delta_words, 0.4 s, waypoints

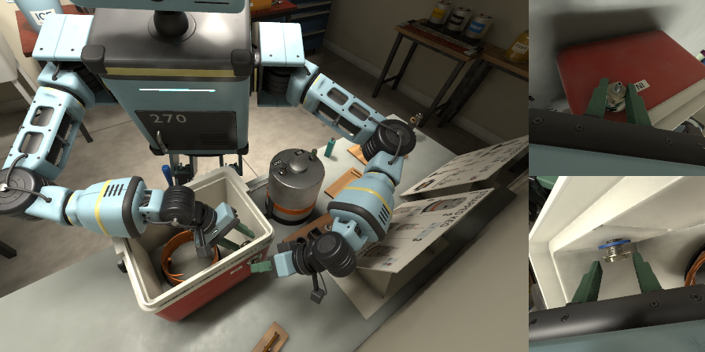R -20 638 315, 67 74 0, -68 61 -41, 45. L 26 643 249, -71 69 13, -66 -59 -46, 25. Base. Camera 1542, 4 76 65, 100 -6 0

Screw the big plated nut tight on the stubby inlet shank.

R left 1 tipnear 9 ccw 1 tipleft 13 L left 2 up 1 near 1 tipaway 20 cw 2 tipright 30 close 25 B500500500
